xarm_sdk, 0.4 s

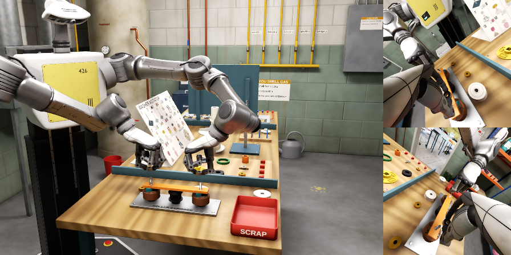R 525 51 903, 0 0 -100, 84 54 0, 7, tips 17 34 122, 19 67 123, 7 49 68, -12 46 60. L 651 157 893, 1 0 -100, 84 54 0, 7, tips 17 -34 122, 18 -67 123, 7 -48 68, -11 -47 60. Base. Camera 1366 -557 1324, -70 67 -26, 69 72 -1
right.set_servo_cartesian([525.3, 50.7, 902.5, 179.9, 0.0, 122.6])
right.set_gripper_position(60)
right.move_thumb(17.0, 34.3, 122.2)
right.move_index(18.9, 66.8, 123.0)
right.move_middle(6.8, 48.7, 67.8)
right.move_ring(-11.5, 46.3, 60.1)
left.set_servo_cartesian([650.6, 156.7, 892.7, 179.8, 0.3, 122.4])
left.set_gripper_position(58)
left.move_thumb(17.0, -34.2, 121.7)
left.move_index(18.4, -66.8, 122.9)
left.move_middle(7.0, -48.2, 67.5)
left.move_ring(-10.7, -46.6, 60.2)
base.move(0.0, 0.0, 0.0)

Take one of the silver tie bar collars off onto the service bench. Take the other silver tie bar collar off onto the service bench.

right.set_servo_cartesian([535.5, 19.6, 866.9, 180.0, 0.0, 122.5])
right.set_gripper_position(0)
right.move_thumb(17.0, 41.0, 120.1)
right.move_index(19.5, 61.3, 121.1)
right.move_middle(6.8, 48.4, 68.1)
right.move_ring(-11.1, 45.9, 60.5)
left.set_servo_cartesian([588.2, 195.2, 850.4, 180.0, 0.3, 122.5])
left.set_gripper_position(0)
left.move_thumb(17.0, -40.9, 119.9)
left.move_index(19.3, -60.4, 120.4)
left.move_ring(-10.7, -46.6, 60.3)
base.move(0.1, 0.0, 0.0)
